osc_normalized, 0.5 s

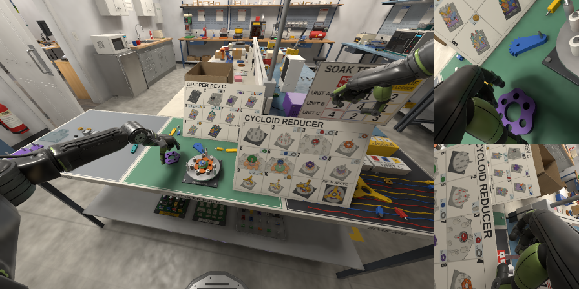R 481 -380 1200, 16 -20 -97, 74 67 -1, 24, tips 17 20 106, 16 74 108, 6 43 74, -10 41 66, -21 39 60. L 591 219 911, 0 -1 -100, -89 46 -1, 63, tips 15 6 124, 15 -100 125, 6 -44 74, -10 -41 66, -21 -39 60. Base. Head 0 41. Camera 107 -1 1402, 75 0 -66, 0 -100 0

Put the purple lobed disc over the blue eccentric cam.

[0.000, 0.000, 0.000, 0.000, 0.000, 0.000, 0.50, 0.000, 0.000, 0.000, 0.000, 0.000, 0.000, 0.000, 0.000, 0.000, 0.000, 0.000, 0.000, 0.000, 0.000, 0.000, -0.001, -0.018, -0.106, 0.000, 0.000, 0.000, -0.31, 0.006, 0.000, 0.000, 0.000, 0.000, 0.000, 0.000, 0.000, 0.000, 0.000, 0.000, 0.000, 0.000, 0.000, 0.000, 0.000, 0.000, 0.000, 0.000, 0.000]
